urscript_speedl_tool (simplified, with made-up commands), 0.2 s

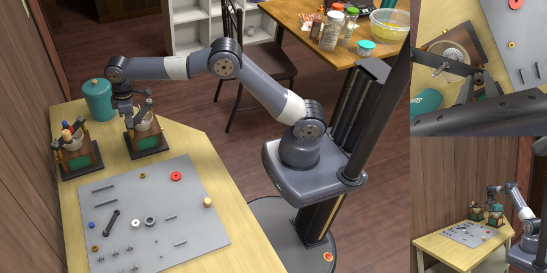R -278 801 866, -1 100 0, 22 0 -98, 22. Base. Camera 977, 0 71 70, 100 1 0

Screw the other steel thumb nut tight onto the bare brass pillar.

speedl(in_tool([-0.003, 0.000, 0.000, -0.01, 0.03, 0.03]), a=5)
rq_move(175)
set_base([0.000, 0.000, 0.00])
